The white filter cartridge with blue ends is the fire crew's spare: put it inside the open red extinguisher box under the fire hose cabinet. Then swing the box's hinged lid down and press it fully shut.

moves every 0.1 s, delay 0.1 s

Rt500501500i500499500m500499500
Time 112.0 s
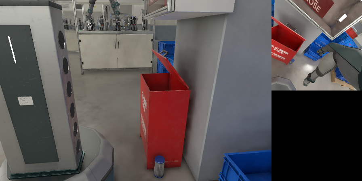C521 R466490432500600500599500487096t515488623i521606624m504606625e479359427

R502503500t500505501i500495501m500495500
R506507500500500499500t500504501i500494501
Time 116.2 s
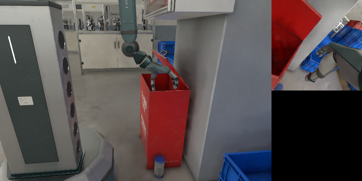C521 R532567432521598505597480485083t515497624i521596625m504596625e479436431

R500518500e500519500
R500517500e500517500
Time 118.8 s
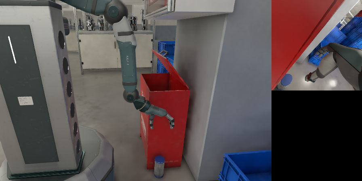C521 R532621432521598505597480485083t515498624i521596625m504596625e479490431

R499517500e500517500
R500517500e500517500
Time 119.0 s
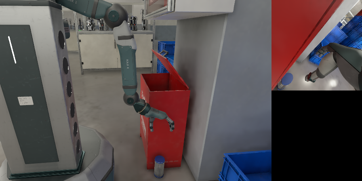C521 R532625432521598505597480485083t515498624i521596625m504596625e479493431

R500517500e500518500
R500516500e501516500
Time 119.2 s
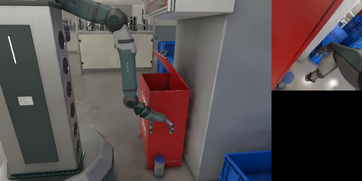C521 R532629432521598505597480485083t515498624i521596625m504596625e479497431

R500516500e501516500
R500516500e501516500
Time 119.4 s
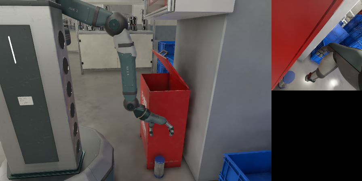C521 R532632432521598505597480485083t515498624i521596625m504596625e479501431

R500513500e501513500
R500510500e501510500
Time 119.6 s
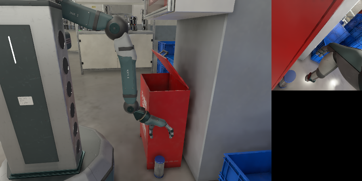C521 R532636432521598505597480485083t515497624i521596625m504596625e480504431

R500506500e501507500
R500503500
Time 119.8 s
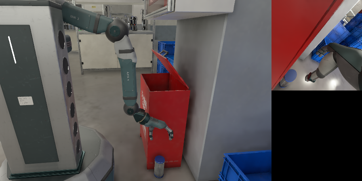C521 R532637432521598505597480485083t515498624i521596625m504596625e480505431

hold
R500501500
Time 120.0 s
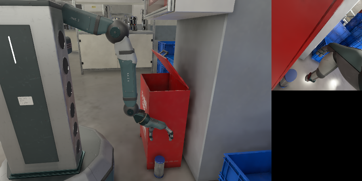C521 R532637432521598505597480485083t515498624i521596625m504596625e480505431

hold
hold
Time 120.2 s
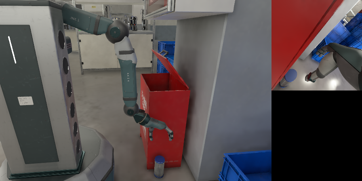C521 R532638432521598505597480485083t515498624i521596625m504596625e480505431

hold
R500503500
R500509500e500509500
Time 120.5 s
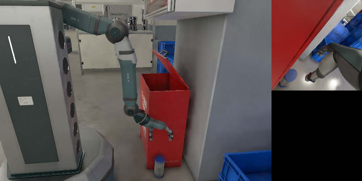C521 R532638432521598505597480485083t515498624i521596625m504596625e480506431

R500516500e500516500
R500522500e500522500
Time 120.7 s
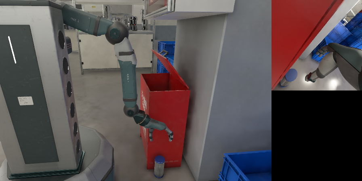C521 R532641432521598505597480485083t515497624i521596625m504596625e480509431

R500526500e498527500
R500523500e499524500
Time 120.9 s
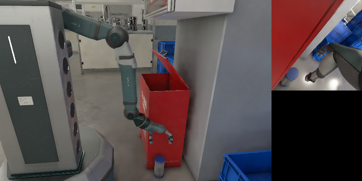C521 R532646432521598505597480485083t515498624i521596625m504596625e479515431

R500519500e500520500
R500519500e500520500
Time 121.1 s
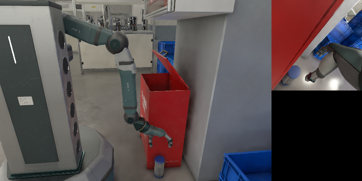C521 R533650432521598505597480485083t515498624i521596625m504596625e479519431

R499519500e500519500
R500518500e500518500
